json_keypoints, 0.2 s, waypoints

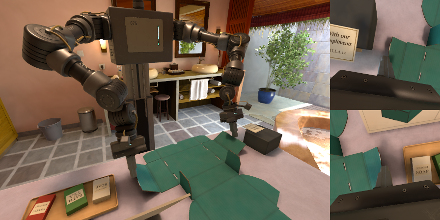R 588 -253 55, 38 -2 -93, -1 -100 2, 0. L 591 261 56, 38 2 -93, 0 -100 -2, 0. Base. Camera 983 -332 455, -82 43 -39, 47 88 -1
{"right": {"points": [542.5, -250.0, 166.0, 587.8, -242.5, 54.7, 587.5, -262.5, 55.0]}, "left": {"points": [545.9, 259.5, 167.0, 591.1, 251.4, 55.6, 591.2, 271.4, 56.0]}, "base": [0.0, 0.0, 0.000]}

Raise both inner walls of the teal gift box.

{"right": {"points": [543.1, -255.8, 168.7, 588.0, -245.7, 57.4, 587.9, -266.2, 57.4]}, "left": {"points": [547.0, 265.6, 169.1, 591.8, 255.0, 57.8, 592.0, 275.0, 57.8]}, "base": [-0.1, 0.0, 0.000]}
